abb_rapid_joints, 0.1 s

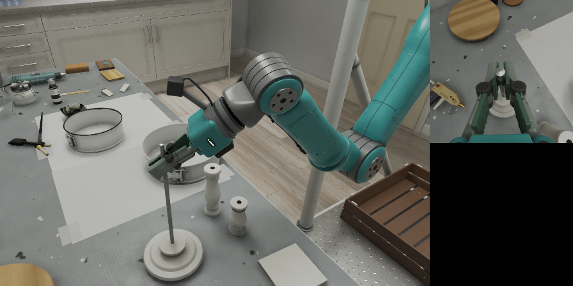R joints -1 28 108 -21 -87 -162, 1016 -66 246, 71 -34 -62, -43 -90 0, 6. Camera 1157 342 574, -44 -71 -55, -85 52 0
MoveAbsJ [-1.4,28.0,108.0,-21.0,-87.3,-161.8], vmax, fine, tool0;
g_MoveTo 6.3;

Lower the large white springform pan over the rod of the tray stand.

MoveAbsJ [-1.4,27.8,107.6,-20.9,-86.9,-161.7], vmax, fine, tool0;
g_MoveTo 0.0;
